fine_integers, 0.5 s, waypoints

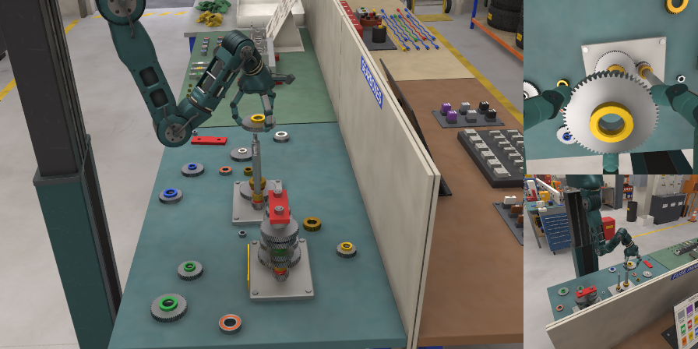R 397 96 255, 1 0 -100, -69 -72 -1, 85, tips 0 -51 152, 44 26 152, -44 25 152. Base. Camera 201 -1336 914, 12 86 -50, 99 -16 -4
39687,9584,25484,-29080,11691,-76,8511,0,-5053,15196,4434,2560,15207,-4402,2542,15206,0,0,0

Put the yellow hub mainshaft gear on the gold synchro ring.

38649,8657,25095,-29071,11830,55,7023,0,-1238,14022,-467,-241,12807,597,-158,12806,12,0,2
